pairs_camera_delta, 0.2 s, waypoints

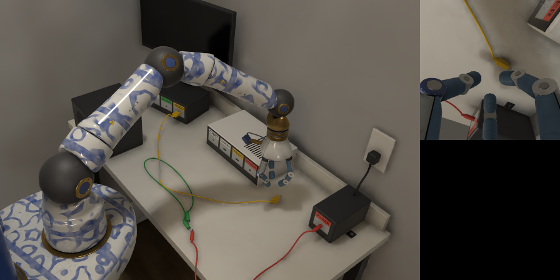R 186 116 1336, 0 85 53, 83 -29 47, 28, tips 0 -22 146, 19 11 146, -19 11 146. Base. Camera 1000, 4 -79 -61

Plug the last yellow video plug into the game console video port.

position x=+0 y=+5 z=+3 rotation rx=+0.0 ry=-0.2 rz=-0.2 grip=+1 index index_x=+1 index_y=+1 index_z=+0 middle middle_x=+0 middle_y=+0 middle_z=+0 | base forward=+0 left=+0 turn_left=+0.0
